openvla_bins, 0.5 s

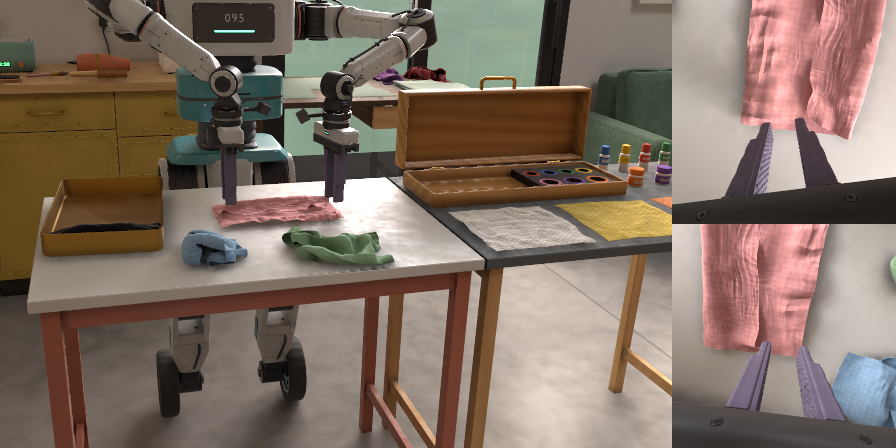R -240 -62 1737, -2 94 35, 29 34 -89, 32. L -5 -70 1834, -3 94 35, -53 -31 79, 28. Base. Camera 618, 3 -94 -35

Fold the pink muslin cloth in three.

128 128 128 128 128 128 64 120 133 107 127 176 146 64 128 128 128
